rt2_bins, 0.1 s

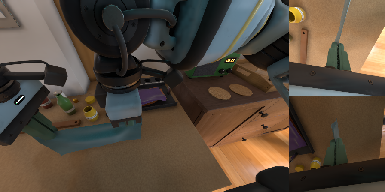R 395 -5 155, 4 1 -100, -100 -1 -4, 2. L 396 176 156, 4 1 -100, -100 1 -4, 2. Base. Head -11 43. Camera 251 -17 367, 72 -15 -68, -20 -98 0

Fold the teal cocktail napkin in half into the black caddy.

0 132 118 131 128 126 128 255 132 118 131 127 126 128 252 128 128 128 128 128
